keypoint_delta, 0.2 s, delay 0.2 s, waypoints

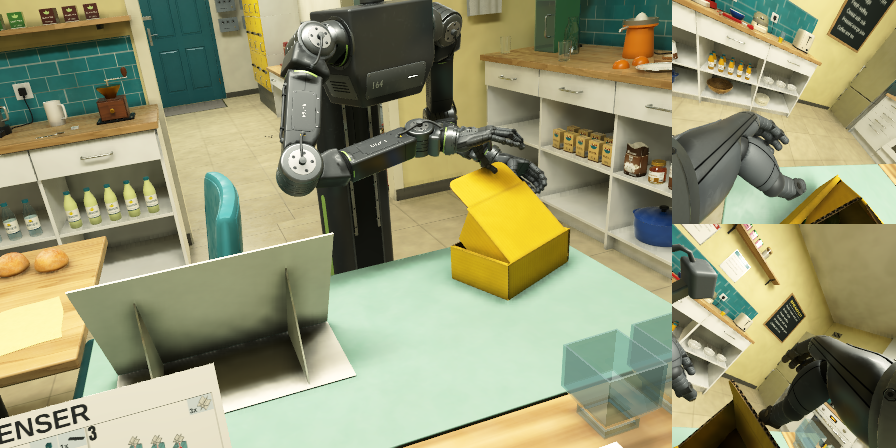R 343 388 1209, 69 71 -17, 68 -71 -17, 67, tips 13 0 105, 18 80 106, 3 79 105, -11 80 102, -23 81 89. L 430 491 1285, 23 48 -85, -93 -16 -34, 48, tips 12 -7 104, 18 -68 105, 4 -68 105, -10 -68 102, -23 -70 92. Base. Camera 636, -4 39 92, 99 11 0

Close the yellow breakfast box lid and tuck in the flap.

R488536532482508488486508464t500497499i500500500r500500500l500500500 L606493461391485527385503469t500497500i500500500m500500500r500500500l500500500 B500500500
